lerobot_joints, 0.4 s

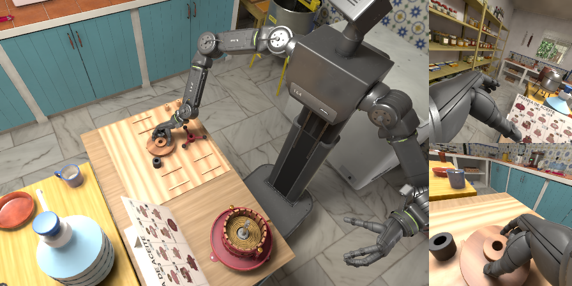R joints 37 65 -86 85 -4 -41 159, 492 -441 849, 47 24 -85, 44 -90 -1, 42, tips 12 2 105, 12 76 105, 5 37 62, -8 34 55, -18 33 50. L joints -1 52 31 125 71 -61 64, 486 344 1277, 49 -73 -49, -86 -49 -12, 81, tips 13 10 103, 18 -89 104, 3 -89 105, -11 -90 102, -24 -88 86. Torso joints 868. Base. Camera 907 260 1960, -44 -39 -81, -73 68 6
{"right_j1.pos": 37.5, "right_j2.pos": 64.9, "right_j3.pos": -85.9, "right_j4.pos": 85.5, "right_j5.pos": -4.1, "right_j6.pos": -41.1, "right_j7.pos": 159.1, "right_grip.pos": 52, "right_thumb_x.pos": 12.3, "right_thumb_y.pos": 2.1, "right_thumb_z.pos": 104.7, "right_index_x.pos": 12.5, "right_index_y.pos": 76.4, "right_index_z.pos": 105.3, "right_middle_x.pos": 5.1, "right_middle_y.pos": 36.8, "right_middle_z.pos": 62.5, "right_ring_x.pos": -8.5, "right_ring_y.pos": 33.7, "right_ring_z.pos": 55.3, "right_little_x.pos": -17.6, "right_little_y.pos": 33.0, "right_little_z.pos": 50.0, "left_j1.pos": -1.0, "left_j2.pos": 52.4, "left_j3.pos": 31.4, "left_j4.pos": 125.1, "left_j5.pos": 70.6, "left_j6.pos": -60.9, "left_j7.pos": 64.2, "left_grip.pos": 100, "left_thumb_x.pos": 12.6, "left_thumb_y.pos": 10.3, "left_thumb_z.pos": 103.3, "left_index_x.pos": 17.7, "left_index_y.pos": -89.0, "left_index_z.pos": 104.3, "left_middle_x.pos": 3.3, "left_middle_y.pos": -89.5, "left_middle_z.pos": 105.3, "left_ring_x.pos": -10.6, "left_ring_y.pos": -90.1, "left_ring_z.pos": 102.1, "left_little_x.pos": -23.6, "left_little_y.pos": -87.9, "left_little_z.pos": 85.7, "t1.pos": 867.8, "forward.pos": 0.0, "left.pos": 0.0, "turn_left.pos": 0.0}

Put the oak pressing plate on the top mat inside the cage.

{"right_j1.pos": 37.5, "right_j2.pos": 64.8, "right_j3.pos": -85.9, "right_j4.pos": 85.4, "right_j5.pos": -4.1, "right_j6.pos": -41.2, "right_j7.pos": 159.0, "right_grip.pos": 41, "right_thumb_x.pos": 12.3, "right_thumb_y.pos": 7.7, "right_thumb_z.pos": 104.7, "right_index_x.pos": 12.5, "right_index_y.pos": 67.8, "right_index_z.pos": 105.3, "right_middle_x.pos": 5.1, "right_middle_y.pos": 36.8, "right_middle_z.pos": 62.5, "right_ring_x.pos": -8.6, "right_ring_y.pos": 33.8, "right_ring_z.pos": 54.6, "right_little_x.pos": -17.3, "right_little_y.pos": 33.0, "right_little_z.pos": 50.2, "left_j1.pos": -1.0, "left_j2.pos": 52.4, "left_j3.pos": 31.4, "left_j4.pos": 125.1, "left_j5.pos": 70.6, "left_j6.pos": -60.9, "left_j7.pos": 64.1, "left_grip.pos": 100, "left_thumb_x.pos": 12.6, "left_thumb_y.pos": 10.3, "left_thumb_z.pos": 103.3, "left_index_x.pos": 17.8, "left_index_y.pos": -89.0, "left_index_z.pos": 104.3, "left_middle_x.pos": 3.3, "left_middle_y.pos": -89.5, "left_middle_z.pos": 105.3, "left_ring_x.pos": -10.6, "left_ring_y.pos": -90.1, "left_ring_z.pos": 102.1, "left_little_x.pos": -23.6, "left_little_y.pos": -87.9, "left_little_z.pos": 85.8, "t1.pos": 867.8, "forward.pos": -0.1, "left.pos": -0.2, "turn_left.pos": 0.0}
